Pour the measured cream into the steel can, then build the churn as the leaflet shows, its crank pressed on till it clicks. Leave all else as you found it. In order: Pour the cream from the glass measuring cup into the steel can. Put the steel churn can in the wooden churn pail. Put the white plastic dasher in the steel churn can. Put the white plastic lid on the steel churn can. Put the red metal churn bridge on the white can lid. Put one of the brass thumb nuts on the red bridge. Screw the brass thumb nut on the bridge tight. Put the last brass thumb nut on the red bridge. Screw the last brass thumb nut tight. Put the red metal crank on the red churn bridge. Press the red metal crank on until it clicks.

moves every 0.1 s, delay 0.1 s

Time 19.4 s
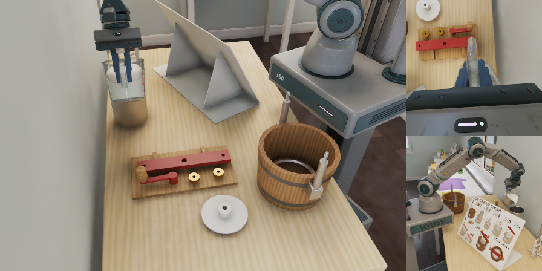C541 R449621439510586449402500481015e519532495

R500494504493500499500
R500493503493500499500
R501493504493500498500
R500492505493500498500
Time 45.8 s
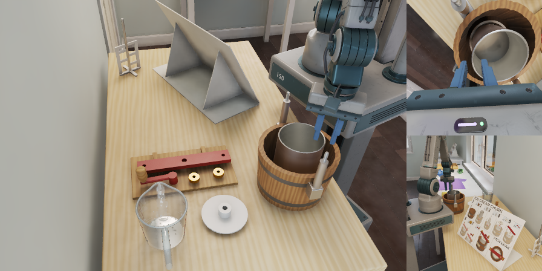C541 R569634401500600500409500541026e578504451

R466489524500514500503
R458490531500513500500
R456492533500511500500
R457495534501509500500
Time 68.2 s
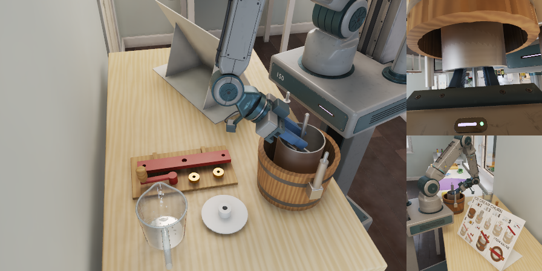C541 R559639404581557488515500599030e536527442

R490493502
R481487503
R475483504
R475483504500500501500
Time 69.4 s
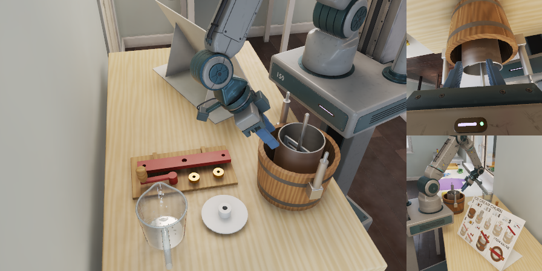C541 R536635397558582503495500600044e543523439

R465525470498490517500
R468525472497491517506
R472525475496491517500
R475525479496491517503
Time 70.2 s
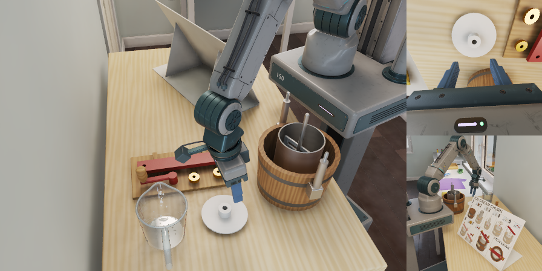C541 R514657379512599504467500594058e545534423

R494518496496494511500
R497511498497496507500
R500505500498498504500
R500501501
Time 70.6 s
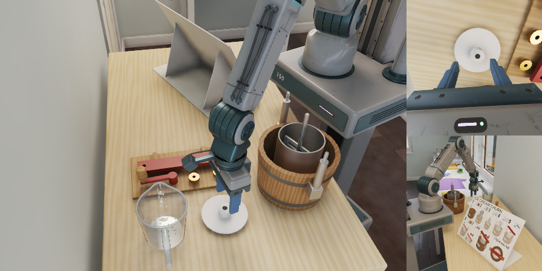C541 R513662378500600500461500592058e547535421

hold
hold
R499510502
R498520504
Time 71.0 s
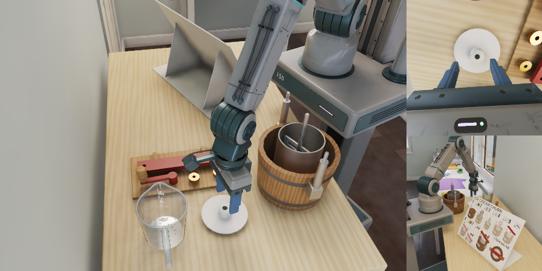C541 R513662378500600500461500592058e548535421

R497526504500501499500
R498524502500501500500
R499520502
R500515500
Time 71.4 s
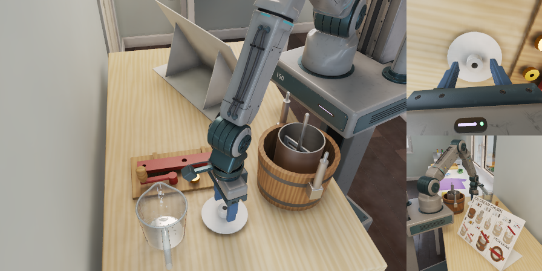C541 R512674379500600500462500592058e544542417

R500508500
hold
hold
R500499500500500500460
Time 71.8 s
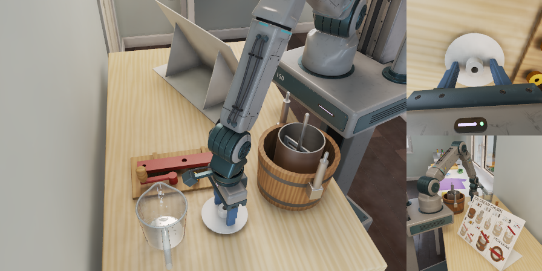C541 R512676379500600500462500592058e543544417

R500500500500500500460
R500500500500500500460
R500500501500500500490
R500500501500500500490
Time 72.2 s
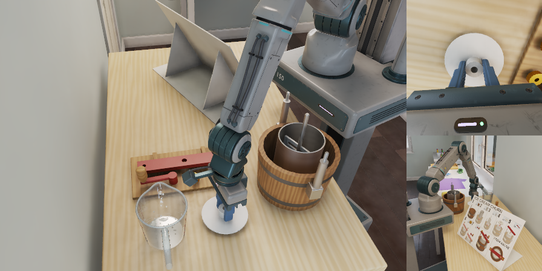C541 R512676379500600500462500592030e543544417

R500500500500500500490
R500500500
hold
hold
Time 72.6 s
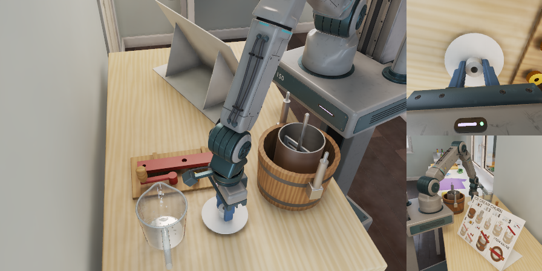C541 R512676379500600500462500592030e543544417

hold
hold
R500489500
R500476500
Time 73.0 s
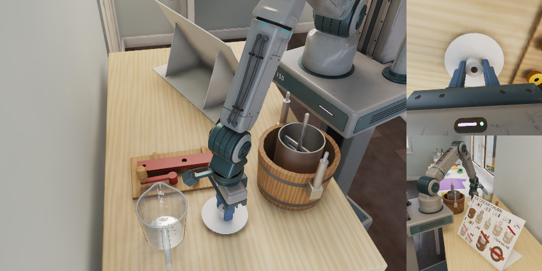C541 R512675379500600500462500592030e543544417

R501462502500502500500
R504453503500504500500
R507447505500504500500
R511447509500504500500
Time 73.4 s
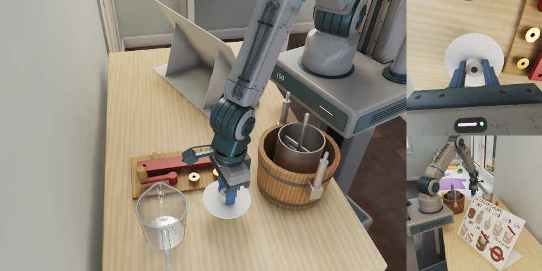C541 R513655380499600500466500594030e550530424

R515449512500504499500
R518451514501504499500
R522453517501504500500
R526455520501505500500
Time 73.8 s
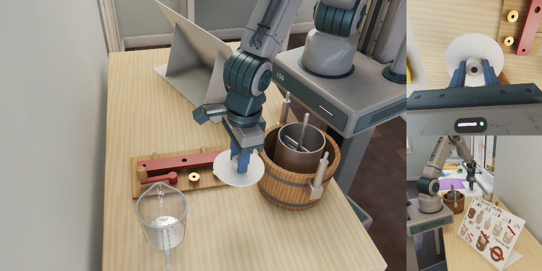C541 R519637385500600500471500596030e558519433

R530459523500505500500
R532463524500504500500
R532467524501503500500
R531472523501503499500
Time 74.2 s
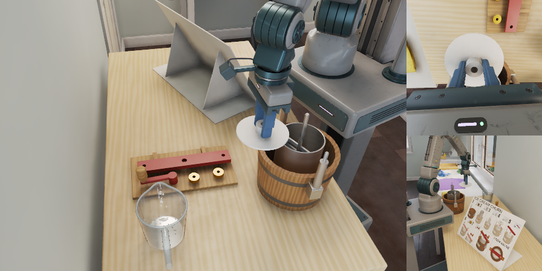C541 R534618396499600500477500597030e574504452

R524480519500503499500
R516487513
R508494506
R503499501501500500500
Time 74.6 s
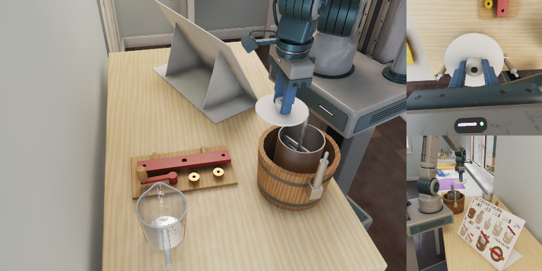C541 R542612401500600499480501598030e580500461

hold
hold
R508500502
R517501504
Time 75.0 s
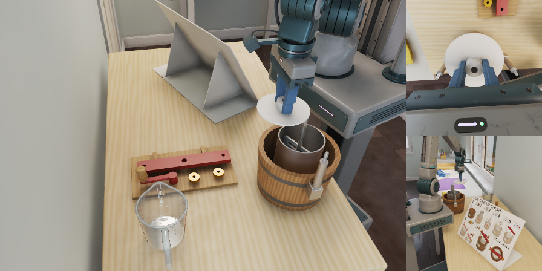C541 R543612402500600500480500598030e580500461

R523501505
R525502505
R524503505
R521503504
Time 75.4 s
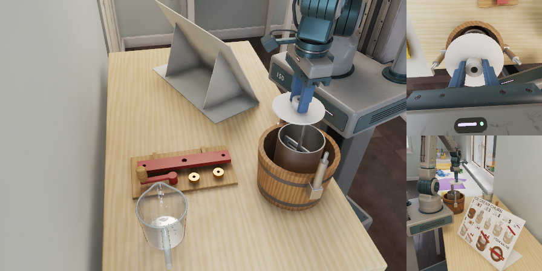C541 R553613403500600500480500598030e584499465

R514505503
R506508501
R501508500
R500506500
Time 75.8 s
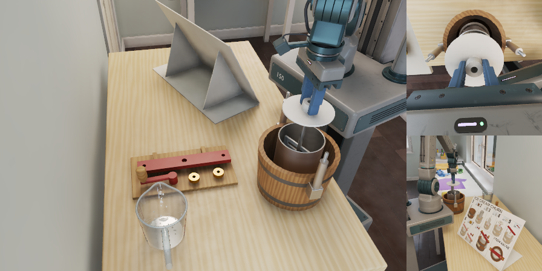C541 R557616404500600500480500598030e584499465

hold
R500501500
hold
hold
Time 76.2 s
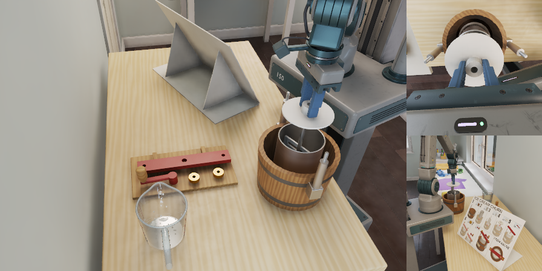C541 R557617404500600500480500598030e584499464

R500509501
R500519501
R500527500
R500529500
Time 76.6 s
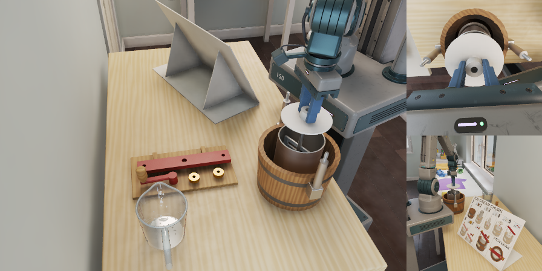C541 R557624404500600500480500598030e582501459

R500526501
R500520501
R500513500
R500509500
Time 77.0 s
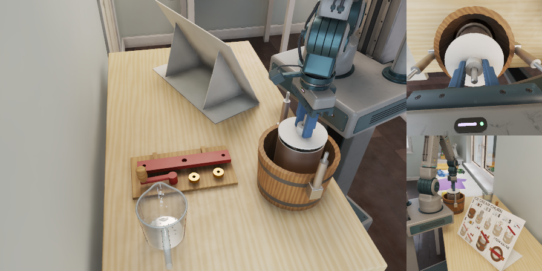C541 R557633404500600500480500598030e579503452

R500507500
R500506501
R500504500
hold
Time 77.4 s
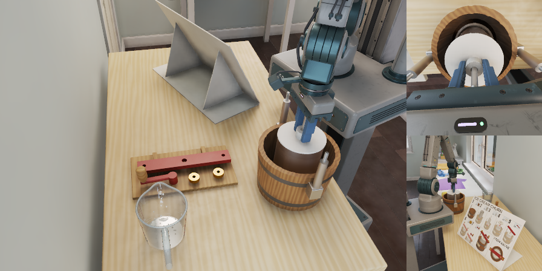C541 R557635404500600500480500598030e578504450

hold
R500500500
hold
hold
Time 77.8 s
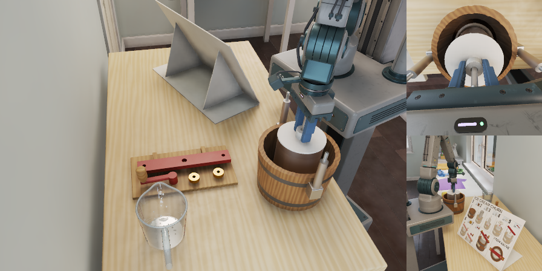C541 R557635404500600500480500598030e578504450

hold
R500500500500500500524
hold
hold
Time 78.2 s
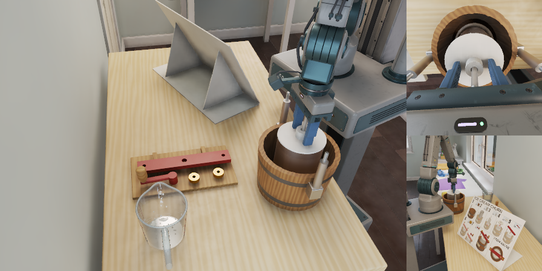C541 R557635404500600500480500598054e578504450

hold
R500496500
R500487500
R500476501
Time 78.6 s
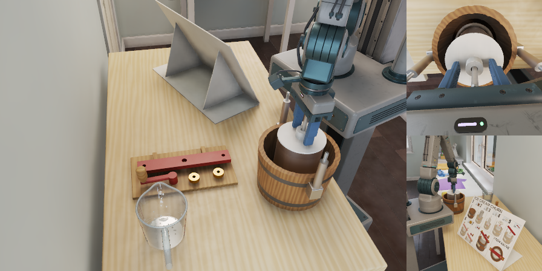C541 R557633404500600500480500598054e579503452

R500466501
R499462501
R497469501
R490483502
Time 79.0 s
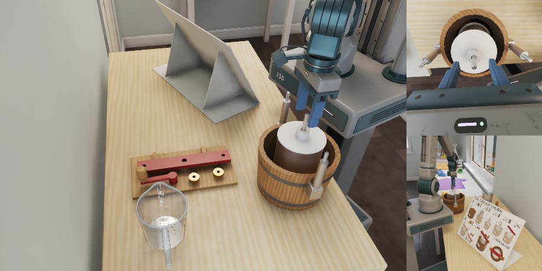C541 R557619405500600500480500598054e583500463

R478497504
R466508507500501500503
R457517508
R453522510
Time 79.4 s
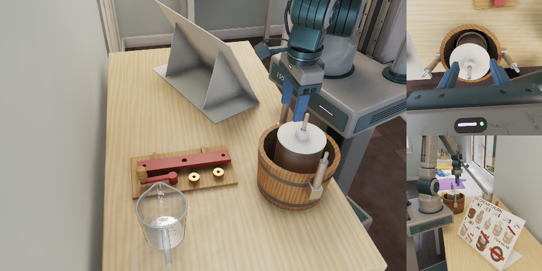C541 R544621407500600500481500598057e579501460

R452524510
R452524510
R453525510
R453525509500500500503
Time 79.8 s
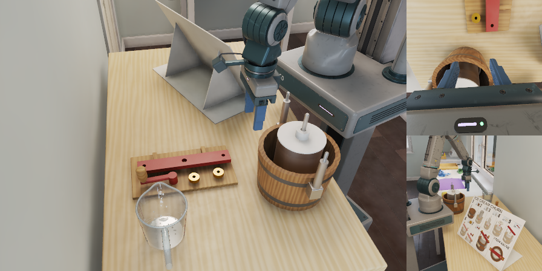C541 R526630411500600500481500598057e570505453

R453525509
R452525510
R453526510500501501500
R454525509
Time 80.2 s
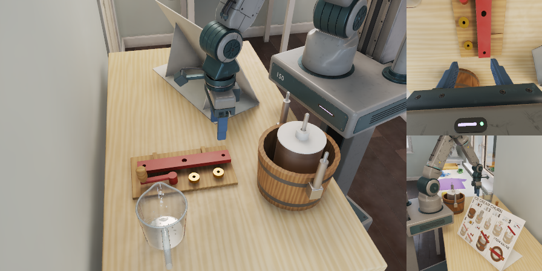C541 R503642416500600500481500598060e550515446

R457523508
R462520508
R472515506
R483509504
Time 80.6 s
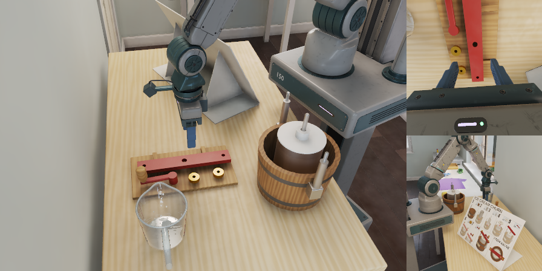C541 R488650419500600500482500598060e540523444

R493504502
R498501501
hold
hold
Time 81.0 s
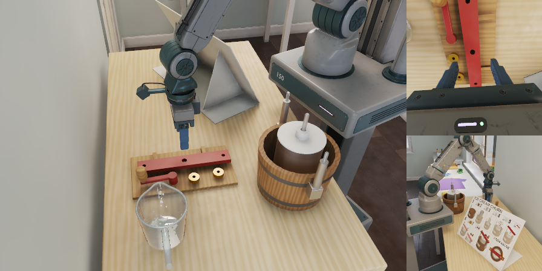C541 R485652420500600500482500598060e536525444

hold
R501510499
R501522498
R501533497
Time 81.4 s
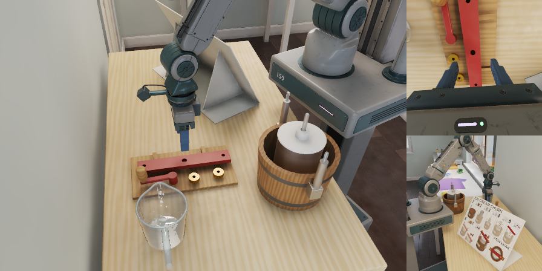C541 R486656419500600500482500598060e534528443

R501537497
R501536498
R501530499
R500522500
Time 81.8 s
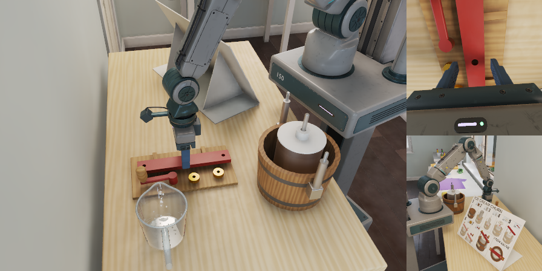C541 R486670419500600501482499598060e529535439

R500515500499500500500
R500508500
hold
hold
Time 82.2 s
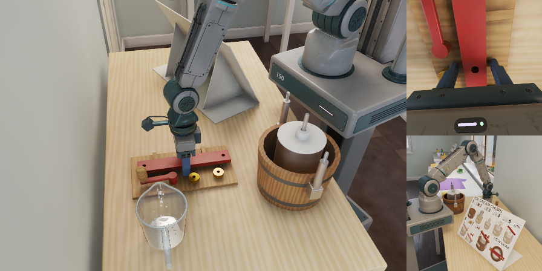C541 R486675419500600500482500598060e525540438

R501500501500500500460
R500500501500500500460
R500500500500500500460
R500500500500500500490
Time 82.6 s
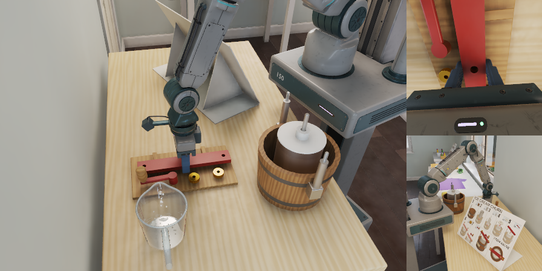C541 R486675419500600500482500598040e525540438

R500500500500500500490
R500500500500500500490
hold
hold
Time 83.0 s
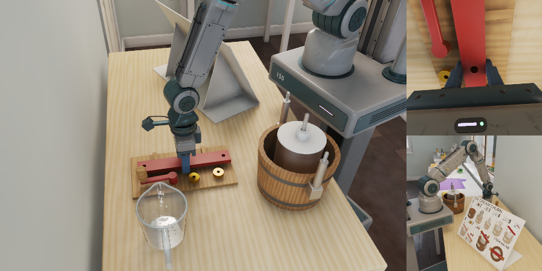C541 R486675419500600500482500598040e525540438

hold
hold
R500489500500501500500
R500478500500502500500
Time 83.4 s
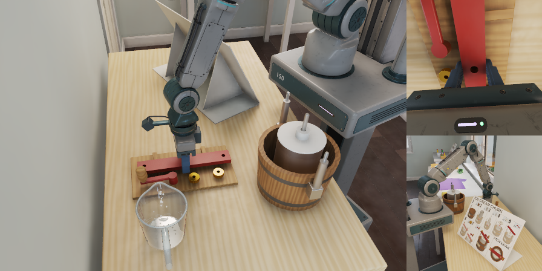C541 R486674419500600500482500598040e526539439

R501468500500507500500
R504464500500513500500
R507462499500518500500
R510462498500519500500
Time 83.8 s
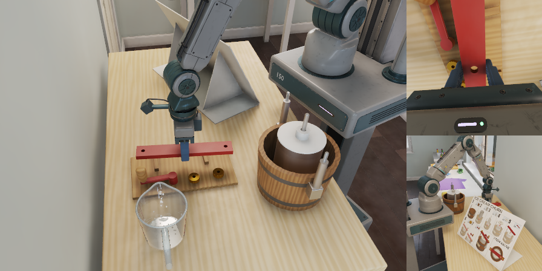C541 R487660418500600500499500600040e534529440

R514463497501519500500
R518464497501519500500
R523465496500520500500
R526467495500520500500
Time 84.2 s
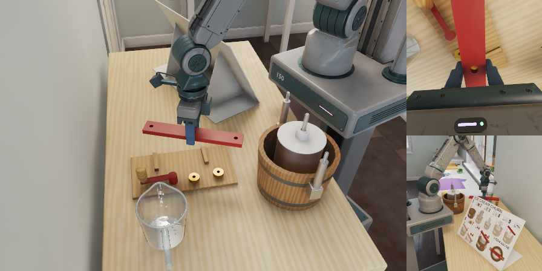C541 R493646417499600500524500597040e544522440

R530469495500519499500
R534471494500519499500
R537473493500519500500
R541475492500519500500
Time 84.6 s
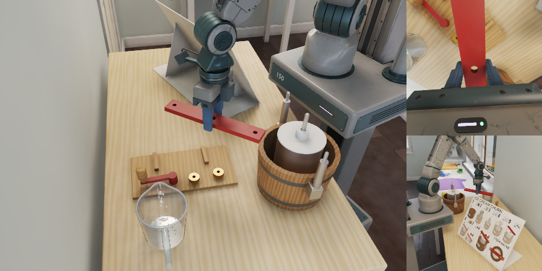C541 R509632414500600500555500584040e563510444

R545476491500518500500
R549477491500517500500
R551478491500516500500
R552480490500516500500
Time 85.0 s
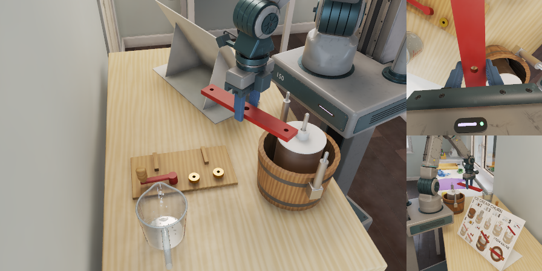C541 R526624410499600500572501569040e575505449

R551482490500517499500
R549484490500519499500
R542488492500520500500
R534493494500519500500
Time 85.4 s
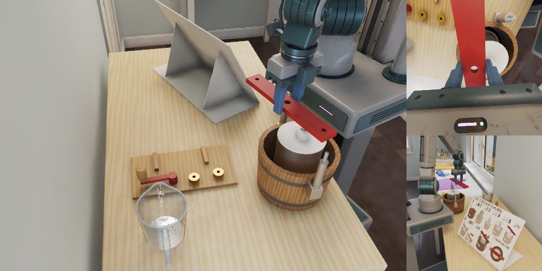C541 R548617406500600500588500548040e585500460

R524498496500518499500
R516502497500517499500
R508503498500514500500
R503503499500509500500
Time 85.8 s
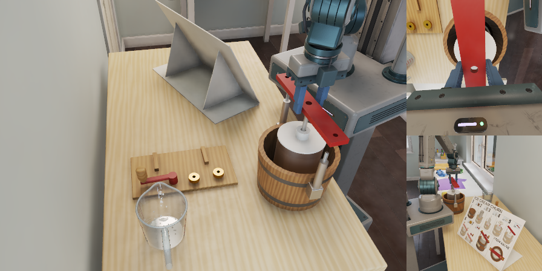C541 R557617404500600500597500523040e588499463

hold
R500500500
hold
hold
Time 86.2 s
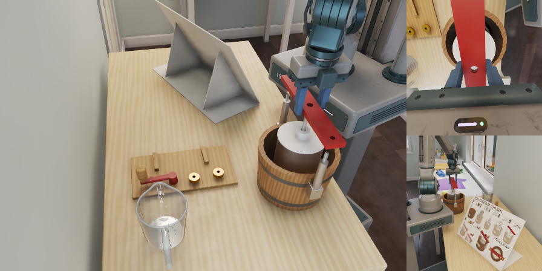C541 R557617404500600500598500518040e588500462

hold
R500505500
R500511500500501500500
R500513500
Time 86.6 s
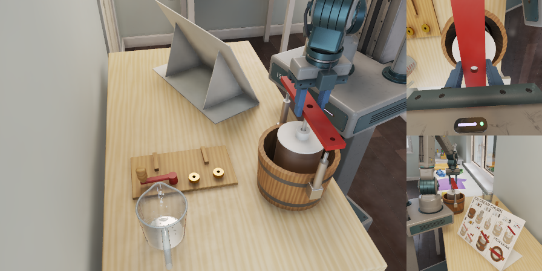C541 R557619404500600500598500518040e588500461

R499511500
R499509501
R500509501
R500508500
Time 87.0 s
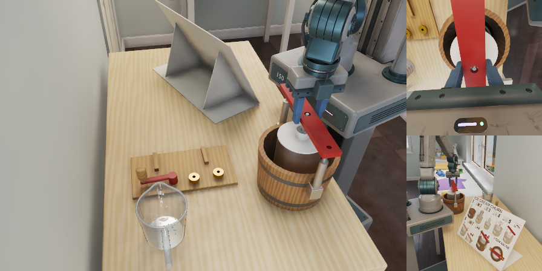C541 R557625404500600500599500517040e588501456

R500506500
R500503500
hold
hold
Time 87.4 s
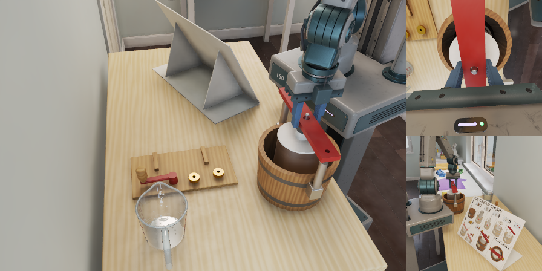C541 R557626404500600500599500517040e588502454

R500506500
R500513500
R500513500
R500509500
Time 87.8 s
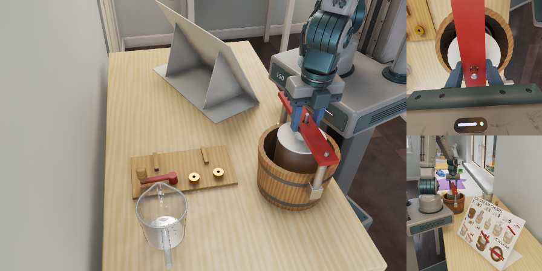C541 R557631404500600501599500517040e587503450

hold
R500502500
hold
hold
